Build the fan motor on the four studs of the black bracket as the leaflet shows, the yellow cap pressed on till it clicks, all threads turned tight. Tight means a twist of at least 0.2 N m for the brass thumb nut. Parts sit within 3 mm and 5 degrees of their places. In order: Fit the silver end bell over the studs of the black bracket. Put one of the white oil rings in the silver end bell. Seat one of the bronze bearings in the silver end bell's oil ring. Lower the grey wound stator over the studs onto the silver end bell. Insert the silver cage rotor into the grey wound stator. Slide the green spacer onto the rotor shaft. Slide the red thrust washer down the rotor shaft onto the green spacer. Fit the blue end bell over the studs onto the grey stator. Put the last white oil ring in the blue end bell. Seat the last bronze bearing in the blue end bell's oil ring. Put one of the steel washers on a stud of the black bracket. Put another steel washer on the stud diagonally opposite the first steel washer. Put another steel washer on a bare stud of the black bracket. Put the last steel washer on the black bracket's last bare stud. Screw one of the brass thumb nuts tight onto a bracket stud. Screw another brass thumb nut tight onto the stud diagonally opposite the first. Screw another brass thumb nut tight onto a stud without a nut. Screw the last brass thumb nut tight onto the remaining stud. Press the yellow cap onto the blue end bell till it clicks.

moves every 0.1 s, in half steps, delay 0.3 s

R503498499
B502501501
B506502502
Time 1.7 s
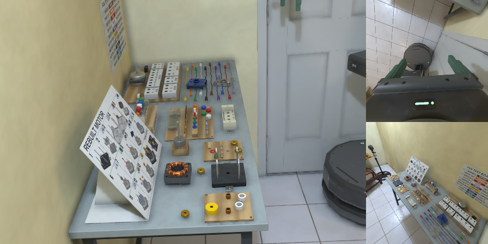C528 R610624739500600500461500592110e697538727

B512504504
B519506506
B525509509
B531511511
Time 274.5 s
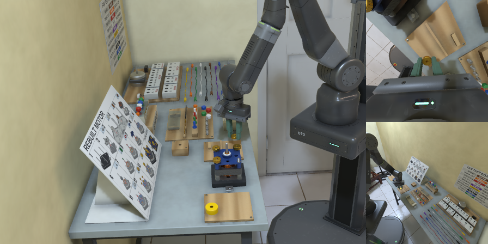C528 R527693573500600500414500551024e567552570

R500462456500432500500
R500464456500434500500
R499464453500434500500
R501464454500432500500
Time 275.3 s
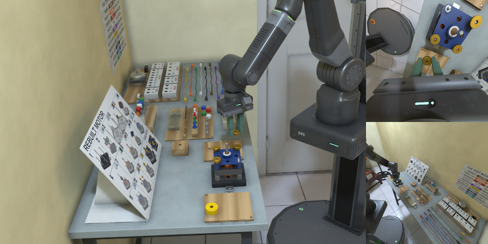C528 R527677552500600501413500450024e582545566

R501474454500432500500
R501480454500434500500
R500486456498434499500
R500492456498432499500
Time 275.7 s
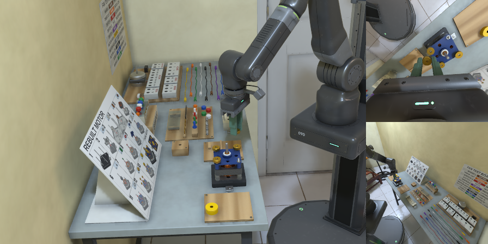C528 R527670542500600501450500413024e586544564

R501496459500432500500
R501500459499434502500
R502512462500438500500
R500522468500446500500
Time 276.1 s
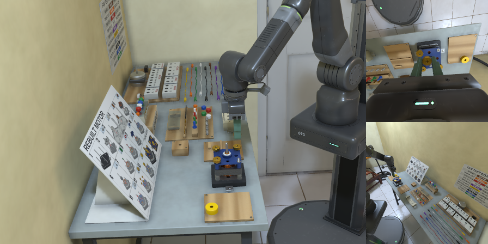C528 R527668532500600500500500400024e587545561

R501526478498464499500
R502526489498484499500
R500518496499494502500
R501510498
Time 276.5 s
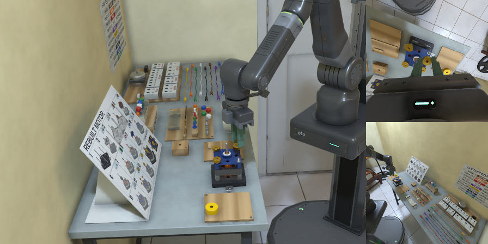C528 R526671524500600501543501410024e585547555

hold
R502500501500500500500
hold
hold
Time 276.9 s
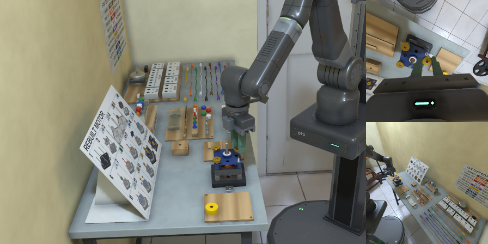C528 R526675523500600500547500412024e583549553

hold
hold
hold
R502498504
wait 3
R502514501
R499530502
R499530502
